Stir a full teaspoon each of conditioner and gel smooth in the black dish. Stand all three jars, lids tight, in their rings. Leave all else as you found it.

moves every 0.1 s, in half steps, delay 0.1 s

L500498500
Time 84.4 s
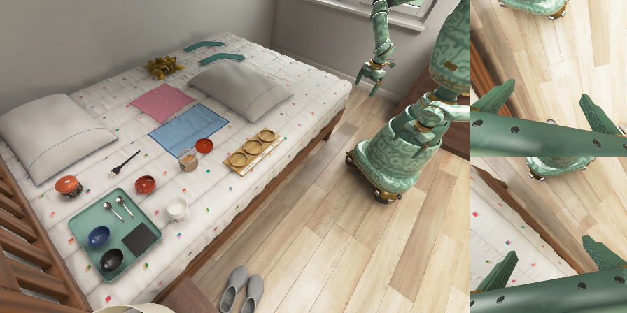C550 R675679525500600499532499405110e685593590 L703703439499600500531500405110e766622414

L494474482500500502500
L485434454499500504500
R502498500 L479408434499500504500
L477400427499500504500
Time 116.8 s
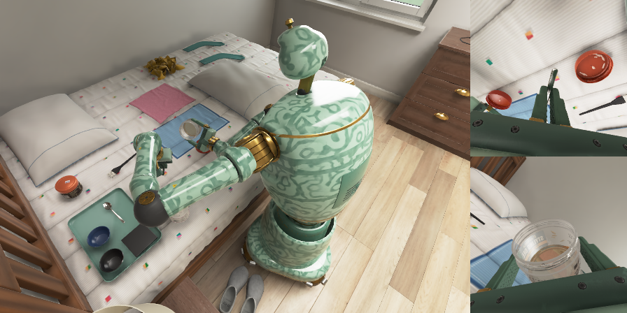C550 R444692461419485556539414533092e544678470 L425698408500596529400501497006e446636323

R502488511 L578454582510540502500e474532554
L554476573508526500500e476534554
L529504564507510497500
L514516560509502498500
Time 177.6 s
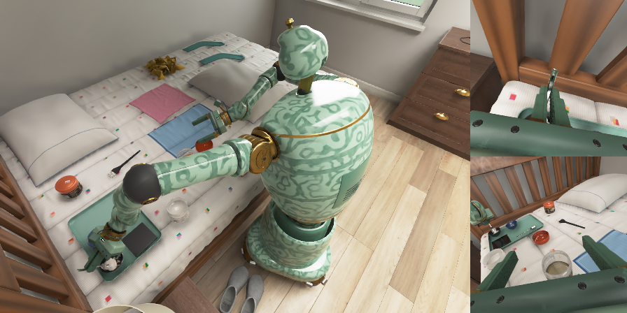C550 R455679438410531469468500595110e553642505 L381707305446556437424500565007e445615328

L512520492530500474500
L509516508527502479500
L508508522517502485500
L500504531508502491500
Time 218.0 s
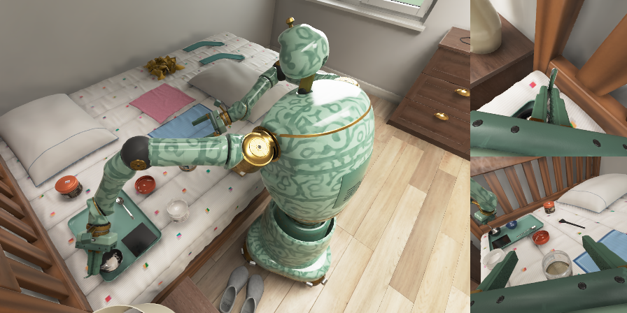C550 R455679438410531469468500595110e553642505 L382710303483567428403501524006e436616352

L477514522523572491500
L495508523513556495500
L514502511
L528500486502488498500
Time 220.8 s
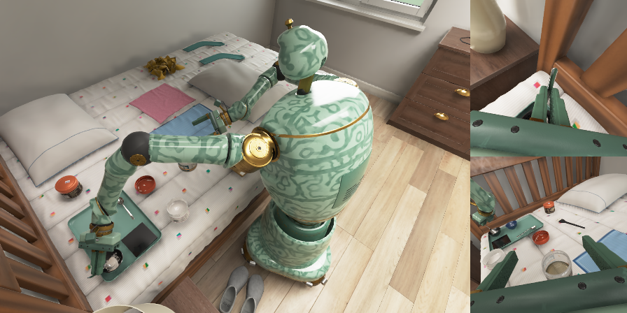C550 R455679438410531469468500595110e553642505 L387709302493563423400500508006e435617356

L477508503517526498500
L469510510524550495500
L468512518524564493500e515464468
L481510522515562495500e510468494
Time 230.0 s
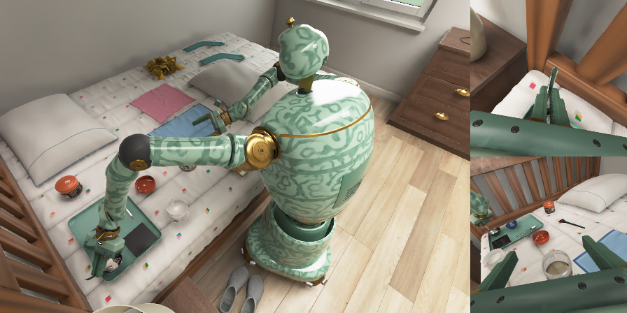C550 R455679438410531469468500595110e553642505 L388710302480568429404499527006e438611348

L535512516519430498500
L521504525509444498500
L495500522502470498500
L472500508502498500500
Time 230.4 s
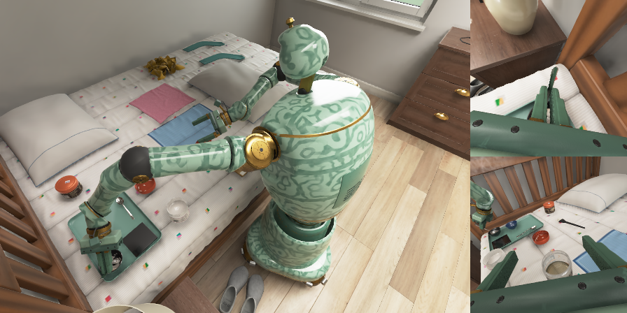C550 R455679438410531470468500595110e553642505 L394712305512575435402500482006e437617344

L455500488502528500500
L451498479500548500500
L468498485500538500500
hold
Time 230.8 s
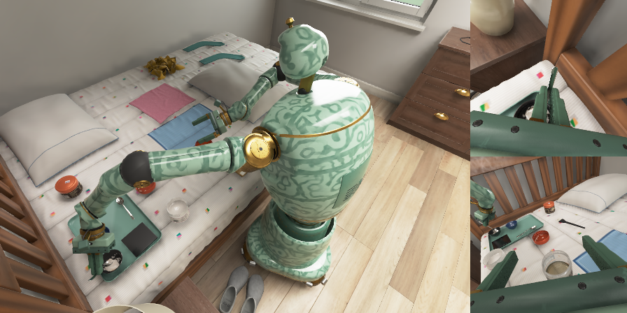C550 R455679438410531469468500595110e553642505 L385712303498576435400501504006e438620342

hold
L500498500
L498496500498504502500
L487486503480530506500
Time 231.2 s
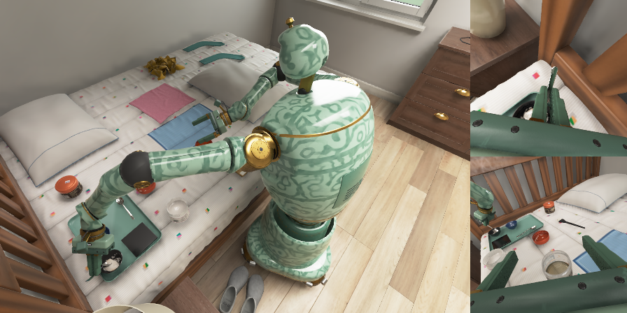C550 R455679438410531469468500595110e553642505 L384712303497576435400500505006e438620341

L476474509459560510500
L483472511459568512500
L501482506471558510500
L515496497493532503500
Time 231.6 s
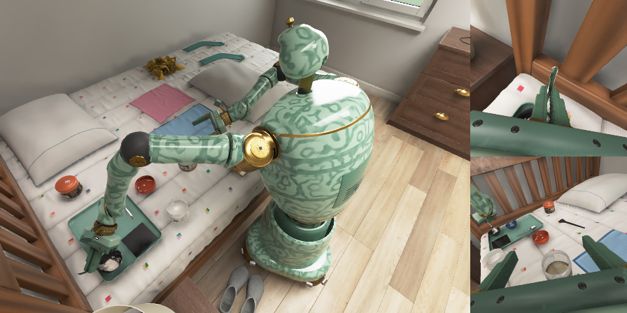C550 R455680438410531470468500595110e553642505 L381707304460555427412500547006e436613356

L521506490512506492500
L528510484521474488500
L536512485523448491500
L540514494526430493500
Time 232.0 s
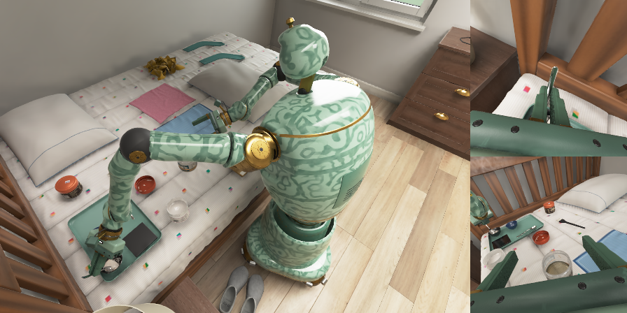C550 R455679438410531469468500595110e553642505 L386709302469564429408500540006e437611354

L542516505528424496500
L522512511519444496500
L496506511509470498500
L477502503504498499500
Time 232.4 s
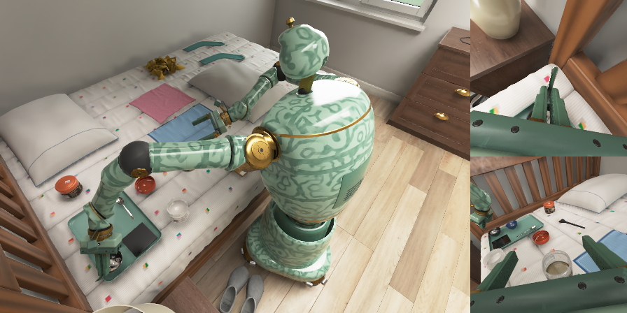C550 R455679438410531469468500595110e553642505 L391712303502575434400500497006e437615346

L468498495500520500500
L464490496487542503500
L465480503472556506500
L480480508472554506500e487476577
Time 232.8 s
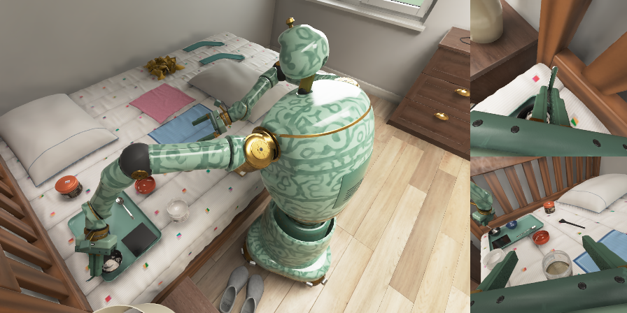C550 R455679438410531470468500595110e553642505 L384711302489571430401499515006e437617346

L499486504481540504500e492484566
L515496495498512500500e496490526
L524504491511484496500e505492477
L530512492519458496500e509500449
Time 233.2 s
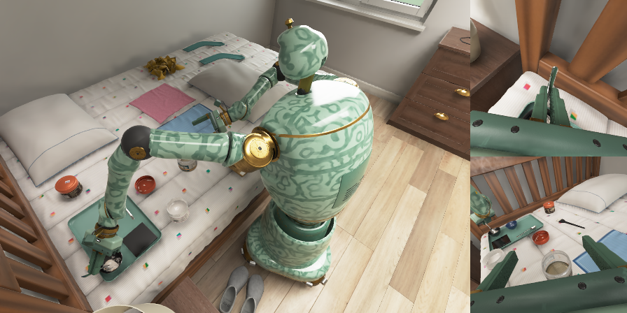C550 R455679438410531469468500595110e553642505 L385709302476565428405500532006e436613356

L533516497524444495500e508512442
L526512504519448496500
L512506509513460499500
L491504504506488499500
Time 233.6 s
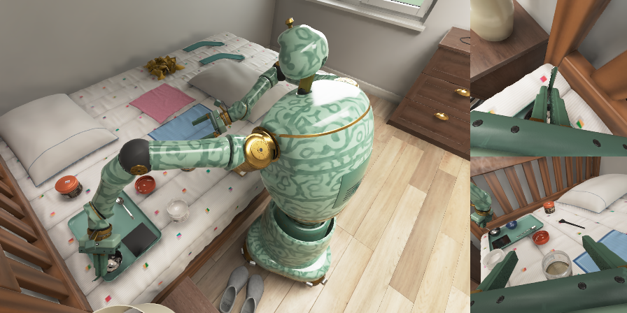C550 R455679438410531469468500595110e553642505 L390712303500574433400500500006e437615348

L472500496500516500500
L466488497485540503500
L467480503472556506500
L478480508472554506500
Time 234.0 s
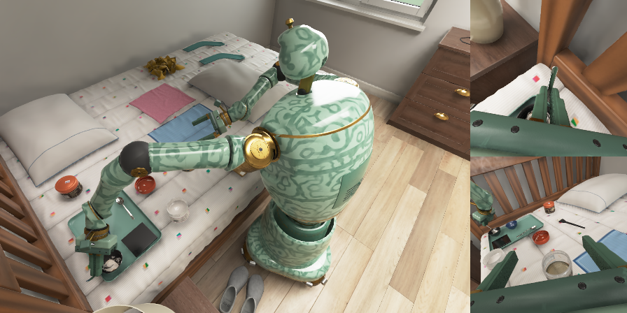C550 R455679438410531469468500595110e553642505 L385711303489571430401499515006e436617348

L497486503481540504500e493488572
L515496495498512500500e500488529
L524506491513484497500
L530510492521458496500
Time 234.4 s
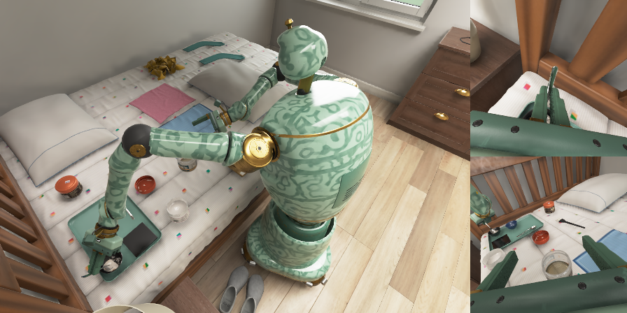C550 R455679438410531469468500595110e553642505 L385709303473564428406500535006e435614360

L534512495521446496500
L517496508502466498500
L499474514479496502500
L488460518467512503500
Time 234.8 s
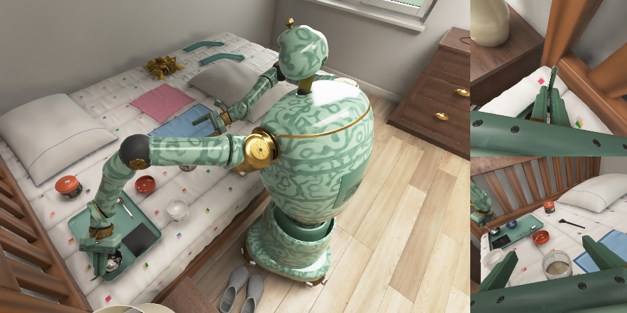C550 R455679438410531470468500595110e553642505 L389710303493569428400499509006e436614352

L486460517467514503500
L491476512477510503500
hold
hold
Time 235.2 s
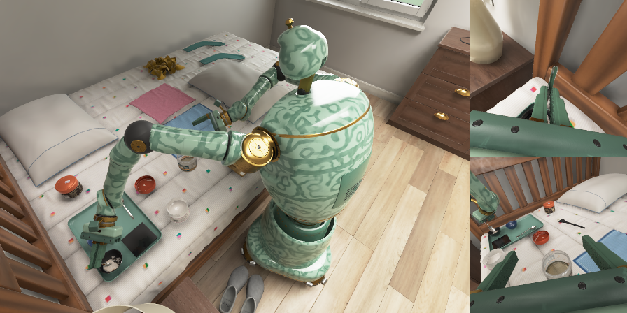C550 R455680438410531470468500595110e553642505 L387703306485553416401500517006e435615365

hold
hold
L500498498504500499500
Re500502500 L498494483524498495500e514466427
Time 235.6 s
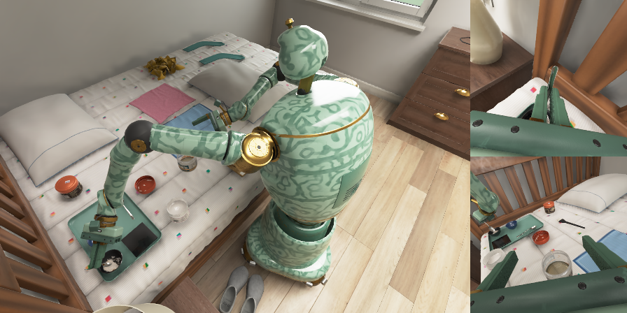C550 R455679438410531469468500595110e553642505 L387703306485553417401500517006e434615366

L497492469549498492500
L500496463564500489500
L499502469564500489500
L499508477564500489500
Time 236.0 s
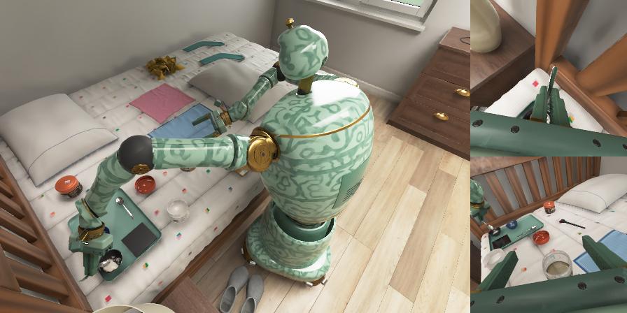C550 R455679438410531469468500595110e553643505 L386702299491583445401500516006e443607336

L498512483562500489500
L497508493542502495500
hold
L500496500502500500500
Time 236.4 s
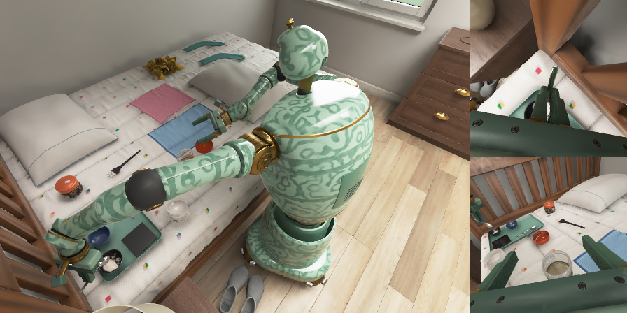C550 R455679438410531469468500595110e553643505 L385704297495596473401500517006e449613323

hold
hold
hold
hold
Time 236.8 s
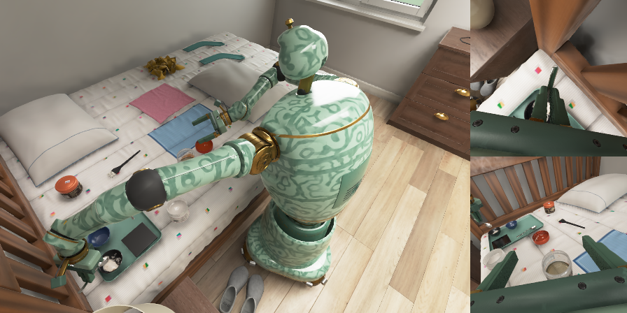C550 R455679438410531469468500595110e553643505 L385704297495596473401500517006e449613323

hold
L500498500
hold
hold
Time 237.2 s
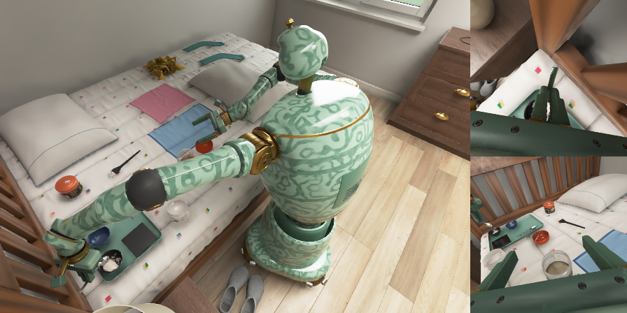C550 R455679438410531469468500595110e553643505 L385704297495596473401500517006e449613323

L501500506472500504500
L501502515445500509500e462468580
L500506527432500512500e447482611
L501514531438502511500e445510623
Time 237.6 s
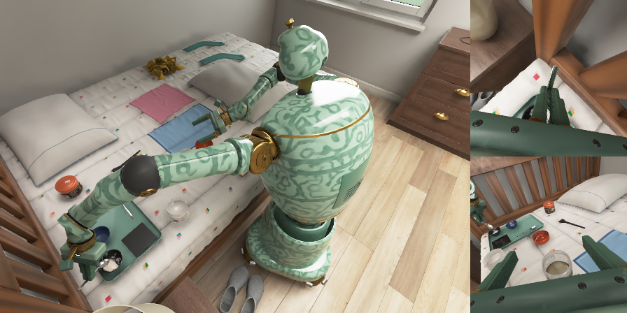C550 R455679438410531470468500595110e553643505 L385704299492586449401500516006e445610330

L502526521461502508500e464526582
L503534507e482534529
L498530500506494499500
L494522501511492498500
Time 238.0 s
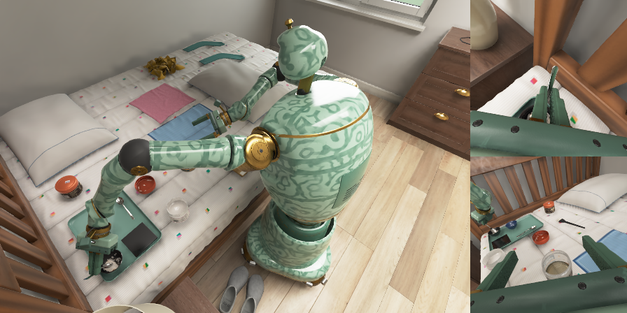C550 R455679438410531470468500595110e553643505 L385710303488571431401500516006e437614347

L487504501496510501500
L483488502476532505500
L489482504474538507500
L502488500485530505500
